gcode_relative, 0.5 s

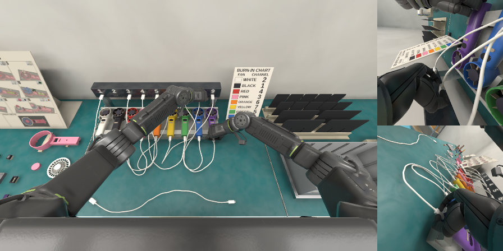R 479 -120 45, 14 2 -99, -1 100 2, 2, tips 16 28 91, 16 48 91, 6 38 53, -9 36 47, -18 35 43. L 660 -54 144, 70 -1 -72, -1 100 -3, 5, tips 15 -26 91, 16 -50 92, 6 -37 53, -8 -36 47, -19 -35 43. Base. Head 0 56. Camera 121 -1 696, 56 0 -83, 0 -100 0

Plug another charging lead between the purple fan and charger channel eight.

T1 G91 G1 X0.8 Y0.1 Z0.1 A0.0 B0.1 C-0.3 S0.0
T1 M100 (thumb) 0.1 0.1 -1.0
T2 G91 G1 X0.6 Y0.8 Z0.4 A0.1 B0.0 C-0.2 S0.0
T2 M100 (thumb) 0.0 -1.0 -1.0
